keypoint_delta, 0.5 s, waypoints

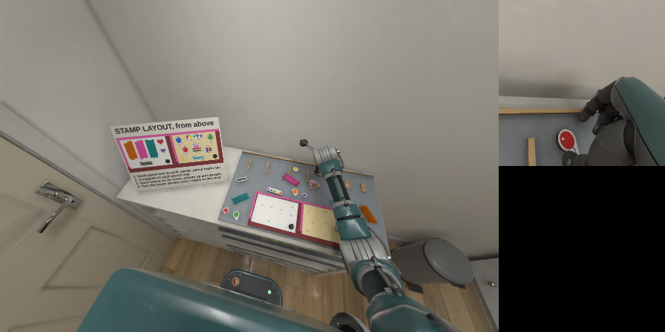R 335 649 454, 0 100 0, 74 0 67, 24, tips 15 20 124, 15 74 125, 6 43 74, -10 40 66, -21 39 60. Base. Head 14 54. Camera 696, 0 81 59, 100 0 0

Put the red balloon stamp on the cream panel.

R500522500496500497504500502t500500500i500500500m500500499r500500500l500500500 B500500500
